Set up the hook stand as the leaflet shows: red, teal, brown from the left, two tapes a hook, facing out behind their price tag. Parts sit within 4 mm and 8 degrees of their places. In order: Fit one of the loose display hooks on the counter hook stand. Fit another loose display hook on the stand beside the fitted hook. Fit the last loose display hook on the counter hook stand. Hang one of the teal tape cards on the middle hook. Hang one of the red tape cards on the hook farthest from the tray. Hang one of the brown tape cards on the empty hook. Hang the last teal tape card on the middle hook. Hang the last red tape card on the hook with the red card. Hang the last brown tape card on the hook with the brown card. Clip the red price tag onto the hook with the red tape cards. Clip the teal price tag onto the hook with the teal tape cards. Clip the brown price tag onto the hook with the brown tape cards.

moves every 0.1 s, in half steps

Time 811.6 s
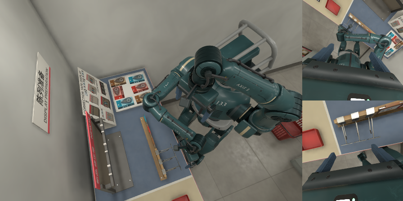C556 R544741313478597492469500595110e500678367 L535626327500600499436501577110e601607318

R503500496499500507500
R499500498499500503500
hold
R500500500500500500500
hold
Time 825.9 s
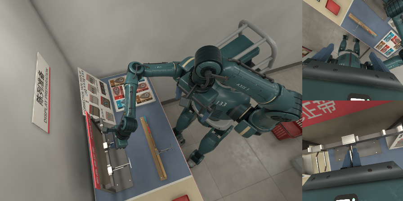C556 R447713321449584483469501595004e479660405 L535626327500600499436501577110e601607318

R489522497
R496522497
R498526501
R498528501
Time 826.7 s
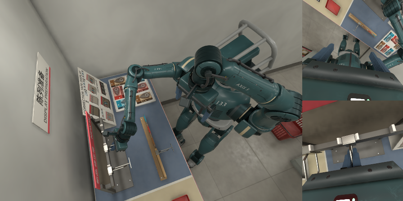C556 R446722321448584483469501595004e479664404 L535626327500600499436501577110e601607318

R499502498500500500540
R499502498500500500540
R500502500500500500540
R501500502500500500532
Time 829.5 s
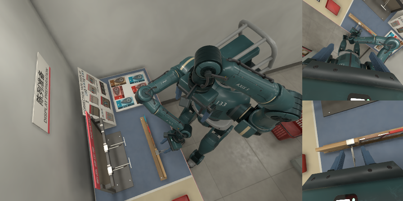C556 R517753330446583484470499595050e491675377 L535626327500600499436501577110e601607318

R534548500499498498500
R516526501499498498500
hold
hold
hold
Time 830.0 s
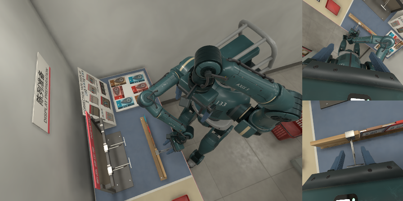C556 R522760330447583483469500595050e493680374 L535626327500600499436501577110e601607318

hold
R487514497500500500486
R477530494
R471540492
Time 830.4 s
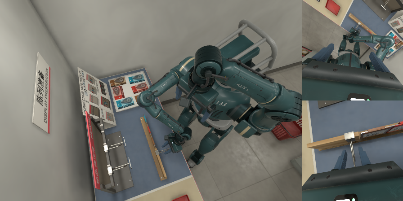C556 R519764329447583483469500595036e493682375 L535626327500600499436501577110e601607318

R472540490
R476538492e499514503
R481532494
R489518497
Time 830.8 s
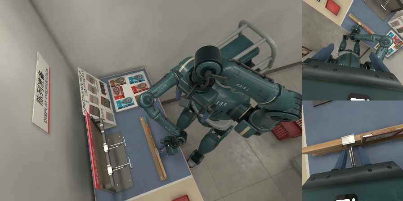C556 R514772328447583483469500595036e492686376 L535626327500600499436501577110e601607318

hold
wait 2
R500500500500500500464
hold
hold
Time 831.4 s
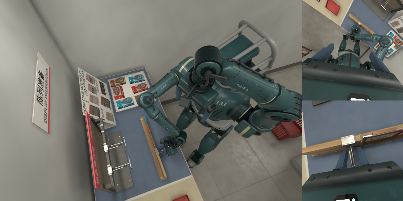C556 R514772328447583483469500595031e492686376 L535626327500600499436501577110e601607318

hold
hold
hold
hold
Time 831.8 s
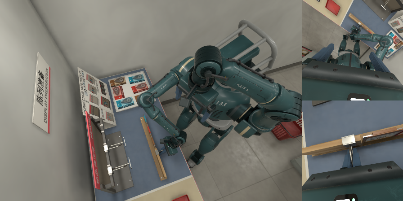C556 R514772328447583483469500595004e492686376 L535626327500600499436501577110e601607318

hold
R500490500
R500472500
R496448505
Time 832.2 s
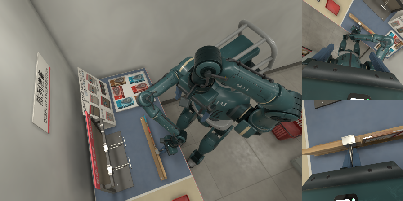C556 R514767328448583483469500595004e492685376 L535626327500600499436501577110e601607318

R487426514502500499500e478448523
R471416522e471434540
R446416530e465432559
R432426535500500500500e460440579
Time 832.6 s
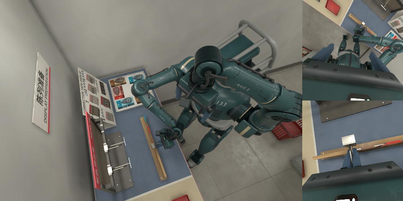C556 R506750334448584483468500595004e485672385 L535626327500600500436501577110e601607317

R423432535e464446588
R419438530e472452589
R414440529500502500500e476460593
R410444526e483468590
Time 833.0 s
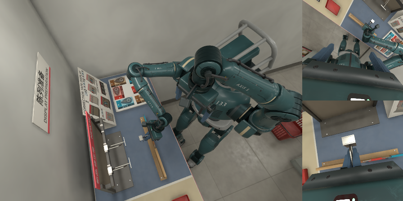C556 R488736341449584483469500595004e479661405 L535626327500600500436501577110e601607318

R409448524e490474582
R405448522
R407450521
R406450519
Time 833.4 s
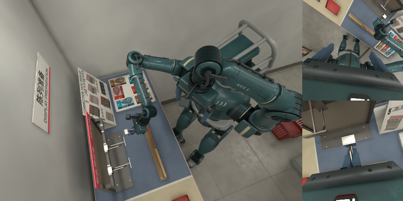C556 R470726345449584483469501595004e478657423 L535626327500600500436501577110e601607317

R405450517
R406452515e505490536
R405452513e505490527
R417460509e503494514
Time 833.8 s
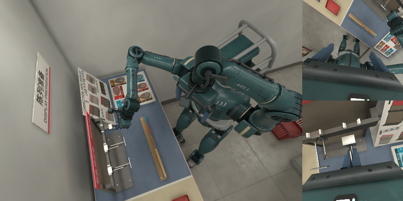C556 R447714349449584483469501595004e478656431 L535626327500600499436501577110e601607318

R437472505502500499500
R460482500
hold
hold
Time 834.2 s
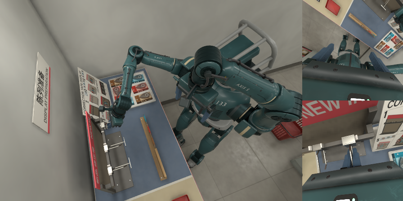C556 R440711349449585483469500595004e478655432 L535626327500600499436501577110e601607317

hold
R500500500
hold
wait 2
R491508496499500503500
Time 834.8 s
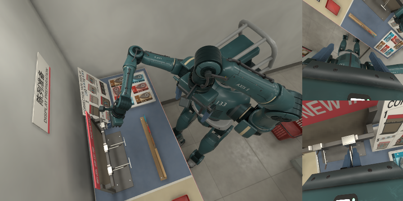C556 R440712349449584483469500595004e478655432 L535626327500600499436501577110e601607317

R480516492
R481522494498500501500
R488524495
R496526497
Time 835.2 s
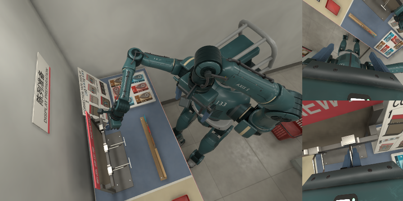C556 R436717348449584482469501595004e478658430 L535626327500600499436501577110e601607317

R498526501
R498526501
R500524500
R500514500
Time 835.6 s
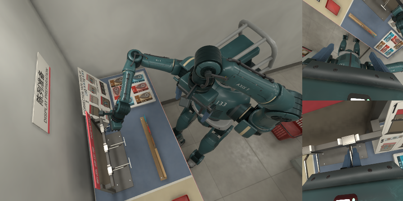C556 R436722348448584482469501595004e477660430 L535626327500600499436501577110e601607317

hold
hold
R500502500500500500540
R500502500500500500540
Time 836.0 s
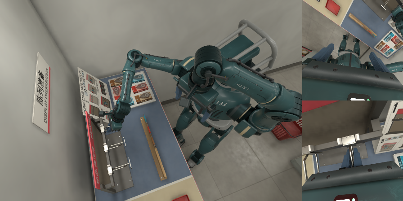C556 R436722348448584482469501595013e477660430 L535626327500600499436501577110e601607317

R500502500500500500540
R500500500500500500540
R500500500500500500540
R500500500500500500537
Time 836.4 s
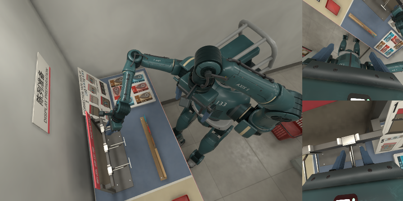C556 R436722348448584482469501595049e477660430 L535626327500600499436501577110e601607317

hold
hold
hold
hold
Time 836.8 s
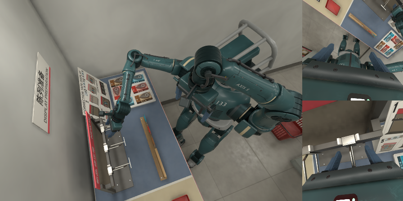C556 R436722348448584482469501595072e477660430 L535626327500600499436501577110e601607317

R502496499
R511482503
R522464509e507478514
R538444517501500497500e510470524
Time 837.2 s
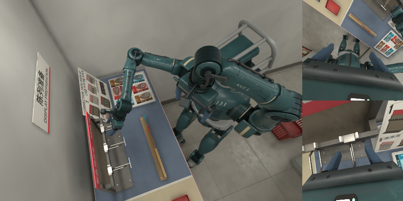C556 R440717349448584482469501595072e478658431 L535626327500600499436501577110e601607318

R549430529502500495500e513470534
R543436552502500490500e515480555
R530452577503500485500e517494572
R516478593504500482500
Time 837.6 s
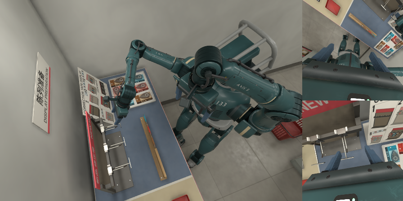C556 R448705359454587483469502595072e481654443 L535626327500600500436501577110e601607318

R509506601504500482500
R506530603504500482500
R506544598505500484500
R506554594506500486500
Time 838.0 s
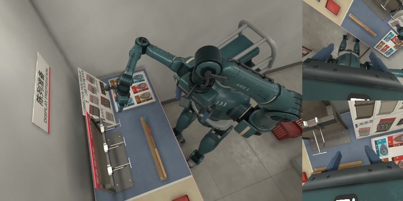C556 R450711384467593486469503595072e486663462 L535626327500600500436501577110e601607318

R507560588507498487500
R505564585507498487500
R505568583507500487500
R505570580507500487500
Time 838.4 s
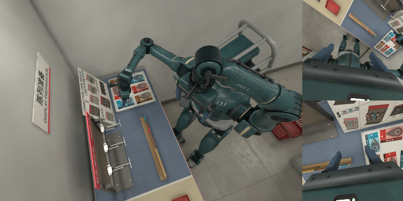C556 R452726402476597490468502595072e494673475 L535626327500600500436501577110e601607318

R505572580507500487500
R505572579508500489500
R504574577507500487500
R502574578507500487500
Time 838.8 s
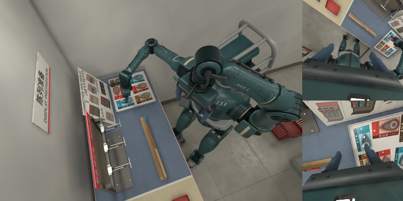C556 R453742419486599494468501595072e502680483 L535626327500600500436501577110e601607318

R501574576507498487500
R498576571506498486500
R496576563506500486500
R498564544504500487500
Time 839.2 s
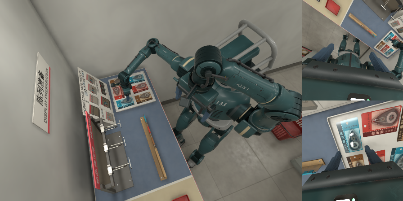C556 R452759434496600499467500594072e505682486 L535626327500600499436501577110e601607318

R498548523503500489500
R499526507
R498508501502500499500
hold
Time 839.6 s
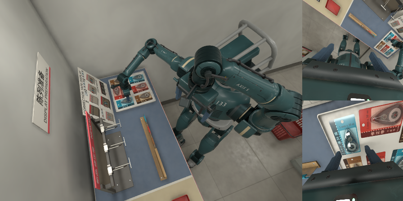C556 R452764435500600500467500594072e503681484 L535626327500600499436501577110e601607318

R500498500
hold
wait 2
R503516496500500500490
R504532494
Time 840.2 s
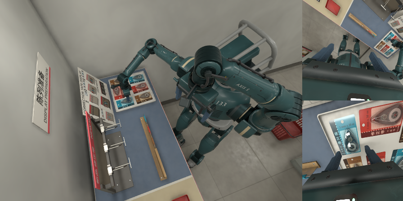C556 R452764435500600500467500594072e502681484 L535626327500600499436501577110e601607318

R503542496
R501544497
R502540499498502501500
R500532500
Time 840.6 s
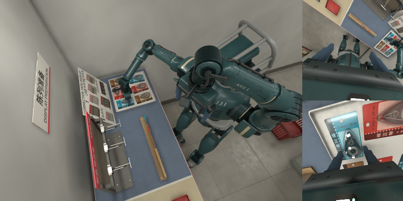C556 R452774435500600500467500594062e498681480 L535626327500600499436501577110e601607318

R500518500500500500500
hold
R500500500
hold
R500500500500500500497
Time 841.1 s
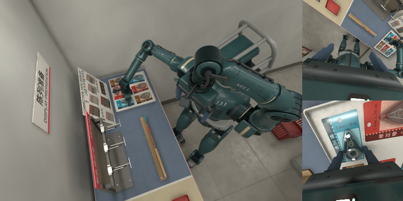C556 R453776435500600500467500595062e497681479 L535626327500600499436501577110e601607318

hold
R500500500500500500497
R500500500500500500497
R500500500500500500497
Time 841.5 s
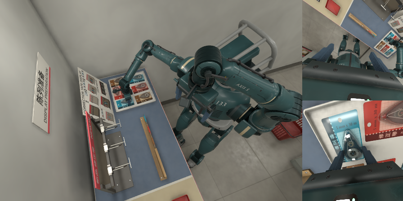C556 R453776435500600500467500594056e497681479 L535626327500600499436501577110e601607318

R500500500500500500497
R500500500500500500497
hold
R500500500500500500497
hold
R500498500500500500497
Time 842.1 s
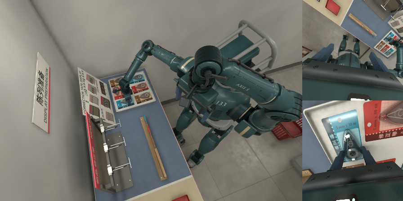C556 R453776435500600500467500594052e497681479 L535626327500600499436501577110e601607318

R499484498497500504500
R500470491496500509500
R504458469493502517500
R510450445490502525500
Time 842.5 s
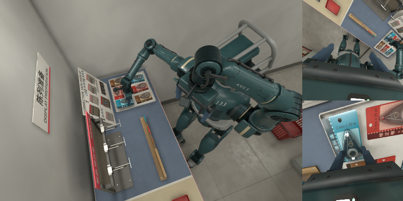C556 R453769430490599496468501595052e501681483 L535626327500600499436501577110e601607318

R515450425488502529500
R522452412486502530500
R529458408488504529500
R533462407488504529500
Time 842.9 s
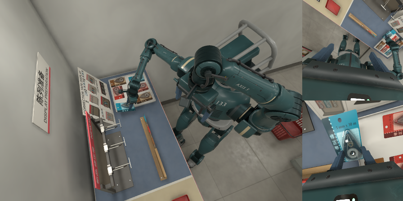C556 R458759411468594488470502595052e502681484 L535626327500600499436501577110e601607318

R533468407486502530500
R534470404487502531500
R534472404487502531500
R532474405486502530500
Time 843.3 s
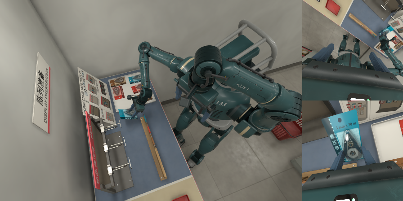C556 R466753390447583481470503595052e492680473 L535626327500600499436501577110e601607318

R531476403484502531500
R530478401485504532500e435510374
R527480400485504532500e445514358
R524480398486502530500e462520356
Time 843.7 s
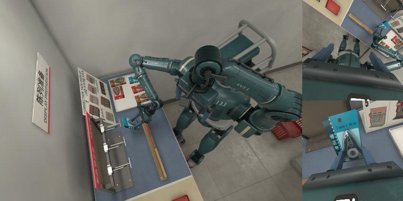C556 R472748369429565474471506596052e478682446 L535626327500600499436501577110e601607318

R519482398486502530500e479530363
R517482397486502530500e494534366
R512482397488502529500e507530373
R506482398488502529500e515522384
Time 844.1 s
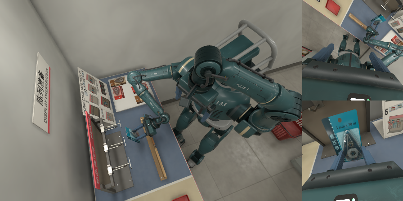C556 R474744346416545471472509595052e476688417 L535626327500600499436501577110e601607318

R497480403486502530500
R491482412486502530500
R488488441490502523500
R490492471493500517500
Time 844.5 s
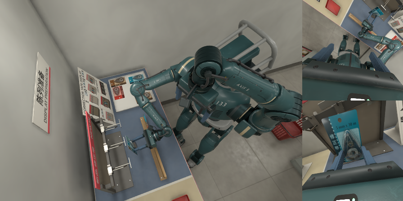C556 R472740330408525470472511595052e480693399 L535626327500600499436501577110e601607318

R495496489
R497498499499500503500
R498500501
hold
R500500500
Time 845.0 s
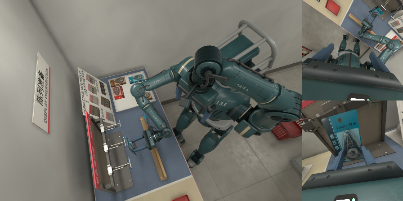C556 R472740329407522469471512595052e481693398 L535626327500600499436501577110e601607318

hold
hold
R489494497502500499500
R478490493e496484502
R471488492502502499500e496482502
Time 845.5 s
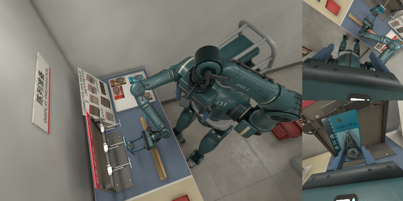C556 R469739328407523469471511595052e480692398 L535626327500600499436501577110e601607318

R473492491e496486505
R478498493
R485504497
R487508496
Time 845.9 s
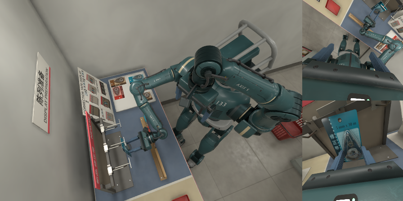C556 R464738327407523470472511595052e480690399 L535626327500600499436501577110e601607318

R487508496
R488508495
R486510494
R486508494
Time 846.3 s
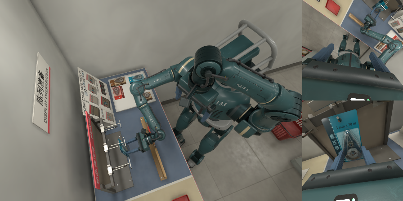C556 R461741326407523470472511595052e480691399 L535626327500600499436501577110e601607318

R484506495499498503500
R473504491497500511500
R462504488494500519500
R456504484492500524500e511514481
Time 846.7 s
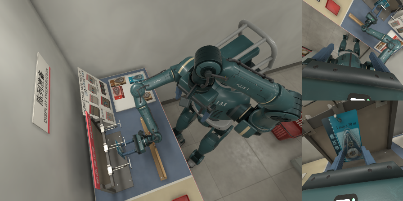C556 R454742324406512470471511595052e481693398 L535626327500600499436501577110e601607318

R452502484492500524500e511512478
R461500486494500519500
R470502491497500511500
R486500494498500505500
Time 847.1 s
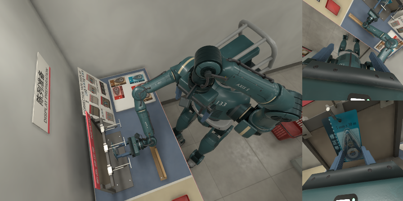C556 R446742321405500470470510595052e483696395 L535626327500600499436501577110e601607318

hold
hold
hold
R498500501500500500520
hold
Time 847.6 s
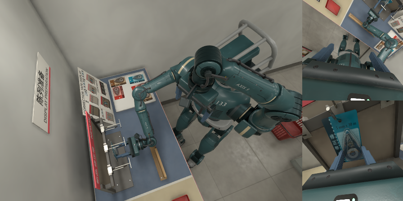C556 R446742321405499470470510595057e483696395 L535626327500600499436501577110e601607318

hold
hold
hold
hold
